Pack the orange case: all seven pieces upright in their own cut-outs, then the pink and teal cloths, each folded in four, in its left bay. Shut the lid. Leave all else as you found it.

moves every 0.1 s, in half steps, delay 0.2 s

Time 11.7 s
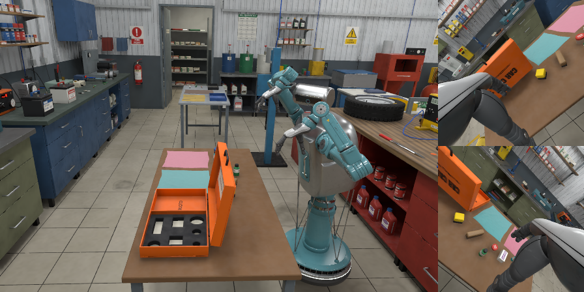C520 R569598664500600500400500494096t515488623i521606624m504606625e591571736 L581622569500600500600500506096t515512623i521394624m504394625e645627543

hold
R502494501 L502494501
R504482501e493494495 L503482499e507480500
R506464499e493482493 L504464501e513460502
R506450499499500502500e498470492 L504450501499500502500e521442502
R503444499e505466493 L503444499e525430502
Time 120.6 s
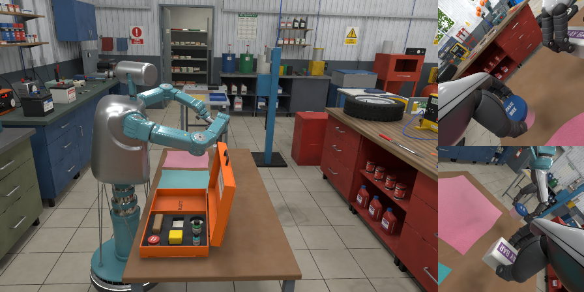C520 R499659683501600500500500600038t515519624i521572625m504573625e477627594 L492659730501600500400501502050t515485624i521420625m503420625e411595775

R429494413499518502500 L435494414499512502500
R432494415501516503500 L435494414500510500500
R434494419501516503500 L436492413500510500500
R444496430499514502500 L436494416501512503500e528486473
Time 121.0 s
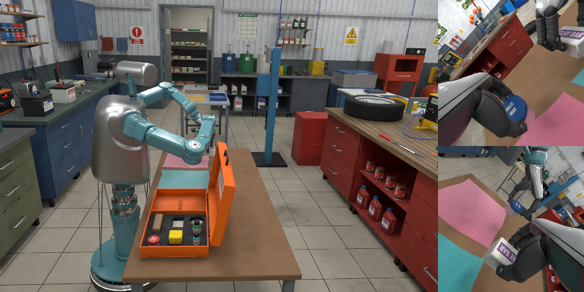C520 R486658667501600500512500599038t515519624i521572625m504573625e473627577 L480658715500600500400500510050t515485624i521420625m503420625e412593774

R458496447499510502500 L439494420501512503500e531484468
R475496469499506502500 L448496431500510500500e530490470
R489500488 L462498450500506500500
L477498470499504502500
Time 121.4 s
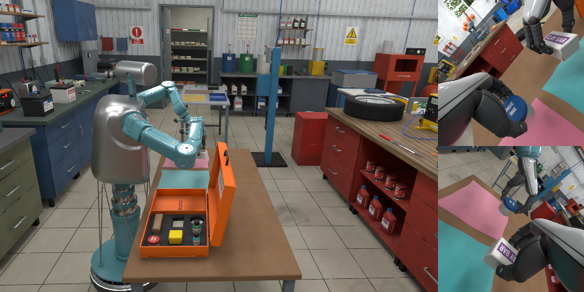C520 R476657654501600500521499598038t515519624i521572625m504573625e466626561 L467657697500600500402500518050t515485624i521420625m503420625e417591769

L490498486
hold
hold
hold
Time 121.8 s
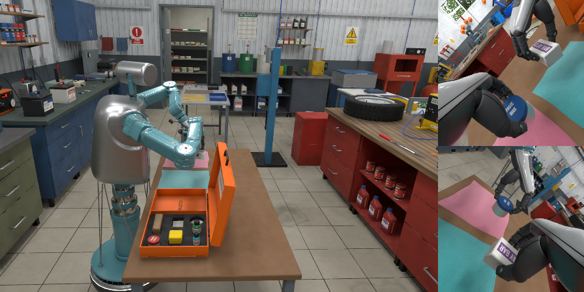C520 R475657653500600500522500598038t515519624i521572625m504573625e465626560 L463657691500600500402500520050t515485624i521420625m503420625e421590766

B500499497
Rt501524494 B500498490
B500496479
B501494468
R499500497 B501491457
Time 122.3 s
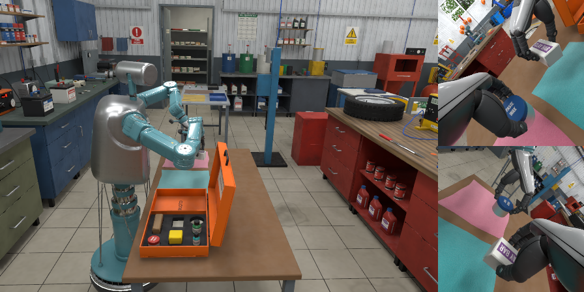C520 R475657651500600500524500597038t515519624i521572625m504573625e463626556 L464657689500600500402500522050t515485624i521420625m503420625e424590763

B501490448
B501488441
B501487435
B501486430
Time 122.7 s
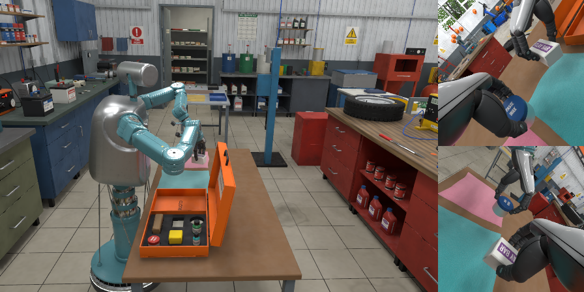C520 R476657634500600500535500594038t515519624i521572625m504573625e453626543 L469657674500600500406500533050t515485624i521420625m503420625e437590753

B500486426
B500485424
B501485423
B501486425
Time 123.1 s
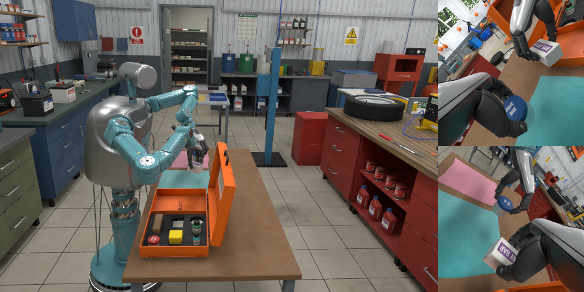C520 R470657602500600500557500582038t515519624i521572625m504573625e423626516 L474657642500600500417500555050t515485624i521420625m503420625e465590723

B501486429
B501487433
B501488439
B500490447
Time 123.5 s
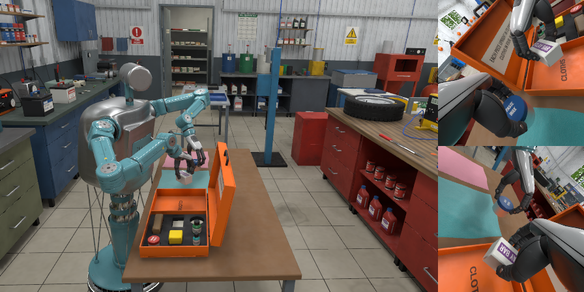C520 R459657573500600500574500567038t515519624i521572625m504573625e393626501 L471657611500600500432500573050t515485624i521420625m503420625e481590693

B500491456
B501493466
B501495476
B500498487
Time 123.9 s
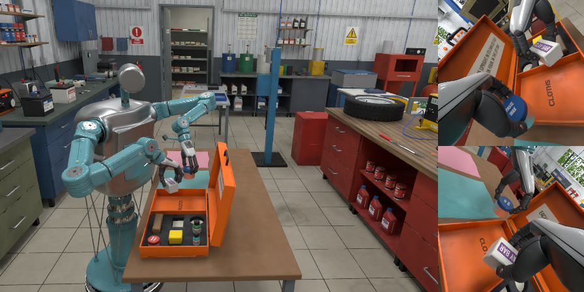C520 R446657556500600500584500555038t515519624i521572625m504573625e373626495 L465657591500600500444500583050t515485624i521420625m503420625e487590673

hold
hold
hold
hold
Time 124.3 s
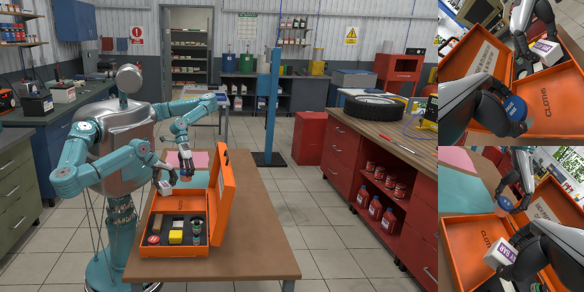C520 R444657552500600500585500552038t515519624i521572625m504573625e370626494 L463657587500600500447500585050t515485624i521420625m503420625e487590669

hold
hold
R506500492500506500500
R515500481500512500500
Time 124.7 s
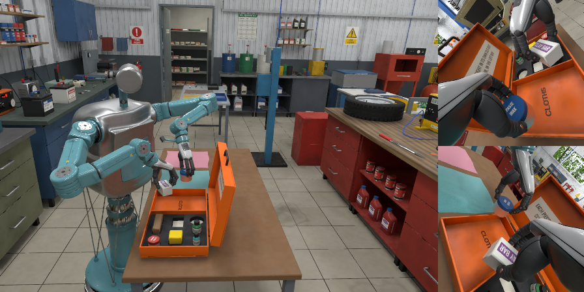C520 R444657552500600500585500552038t515519624i521572625m504573625e370626494 L463657587500600500447500585050t515485624i521420625m503420625e487590669

R524498468500520500500
R531498461500528500500
R536498454498532499500
R540498452499534497500
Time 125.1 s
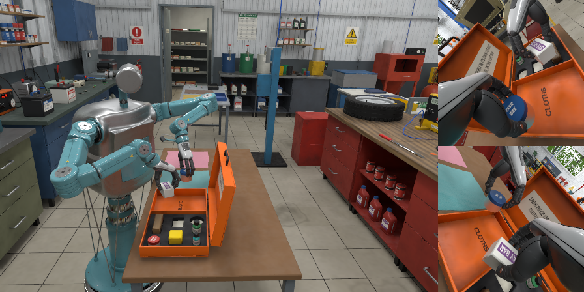C520 R448657546500600500592500540038t515519624i521572625m504573625e370626494 L463657587500600500447500585050t515485624i521420625m503420625e487590669

R541500450499534497500
R538506451498534499500
R534530458498530499500
R527558468500522500500
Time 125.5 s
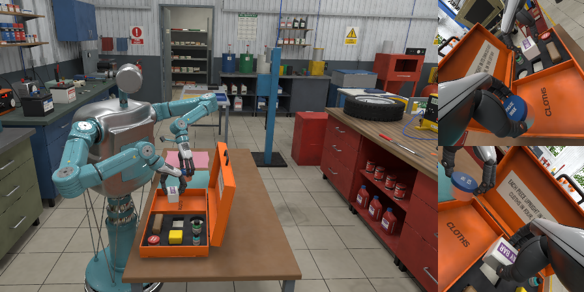C520 R456657537501600500598499519038t515519624i521572625m504573625e372626495 L463657587500600500447500585050t515485624i521420625m503420625e487590669

R514574483500512500500
R505578493
R498564499
R497546501
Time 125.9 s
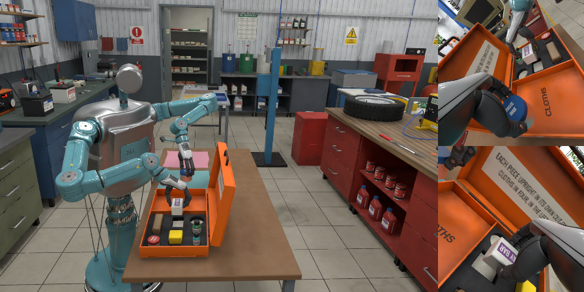C520 R460669531500600500600500505038t515519624i521572625m504573625e372631496 L463657587500600500447500585050t515485624i521420625m503420625e487590669

R500524500
Lt502476495i499516497m502509498
R500500500
hold
